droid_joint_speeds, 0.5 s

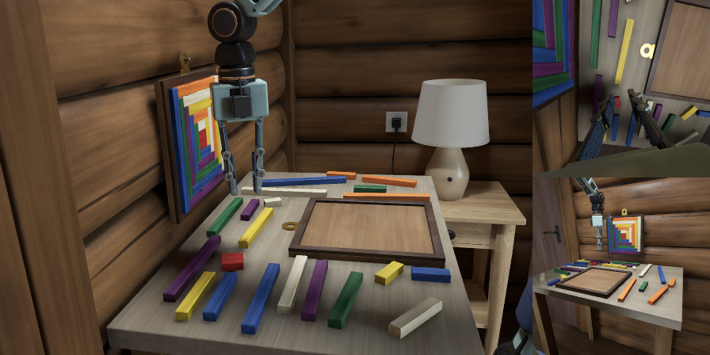R joints -10 52 -13 78 13 52 60, 622 23 137, -1 0 -100, -91 -41 1, 32. Torso joints 442. Base. Camera 375 802 403, 24 -92 -30, -97 -24 -5

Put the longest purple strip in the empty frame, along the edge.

[-0.19, 0.57, -0.12, -0.82, 0.17, 0.26, 0.89, 0.77, 0.000, 0.000, 0.000, 0.000]
